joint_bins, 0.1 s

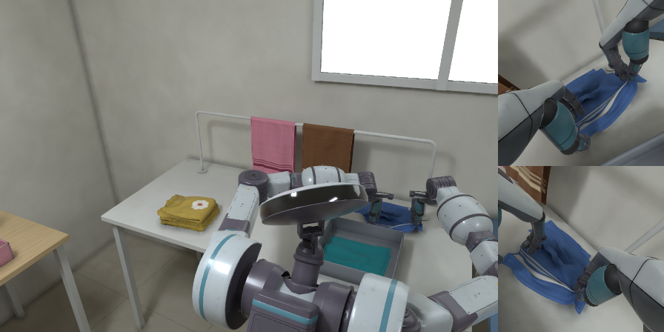R joints 109 36 -63 72 67 -67 13, 967 -206 849, -6 3 -100, 94 33 -5, 0, tips 20 49 154, 30 65 155, 6 65 154. L joints 126 22 -94 82 59 -68 69, 912 -41 845, -3 -5 -100, -100 -1 3, 44, tips 21 -25 153, 30 -90 155, 6 -90 154. Torso joints 292. Base. Camera -554 -242 1816, 78 43 -44, 46 -88 -4

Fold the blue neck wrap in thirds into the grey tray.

128 128 128 128 128 128 128 0 128 128 128 128 128 128 128 128 128 127 128 128 128 127 128 130 95 128 128 128 128 128 128 128 128 128 128 128 128 128
